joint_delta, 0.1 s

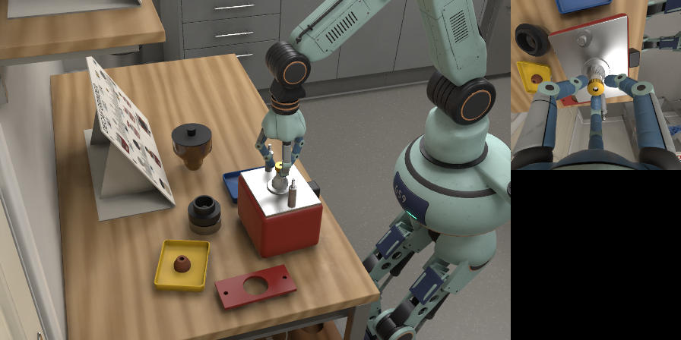R joints 2 11 109 0 51 -138, 426 -13 205, 0 0 -100, -72 69 0, 30, tips 0 -22 147, 20 12 147, -20 12 146. Torso joints 262. Base. Camera 895 928 1002, -31 -73 -61, -92 38 2

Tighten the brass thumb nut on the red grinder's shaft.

R500500500500499274492t500506500i495498500m504498500 B500500500
